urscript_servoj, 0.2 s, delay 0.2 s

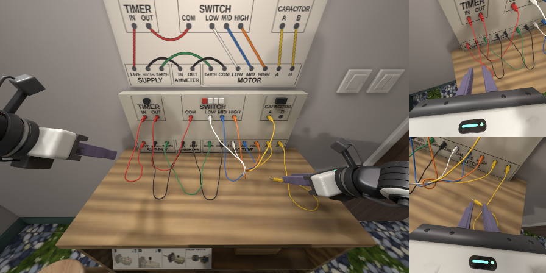R joints 113 85 -122 133 -122 49 -136, 470 -296 930, 63 18 -76, 27 -96 0, 27. L joints 112 82 -88 138 -99 77 -131, 437 282 1066, 63 -10 -77, -16 -99 0, 27. Torso joints 337. Base. Head 1 35. Camera 158 1 1323, 82 1 -57, 2 -100 0
servoj([1.9692, 1.4892, -2.1271, 2.3228, -2.1289, 0.8551, -2.3786]) # right
rq_move(201) # right
servoj([1.9617, 1.4377, -1.5274, 2.4107, -1.7292, 1.3448, -2.2843]) # left
rq_move(201) # left
set_torso([0.337])
set_base([0.000, 0.000, 0.0000])
set_head([0.0158, 0.6099])

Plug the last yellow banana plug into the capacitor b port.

servoj([1.9305, 1.4550, -2.1474, 2.2226, -2.0429, 0.7196, -2.5755]) # right
rq_move(165) # right
set_base([0.000, 0.000, 0.0003])
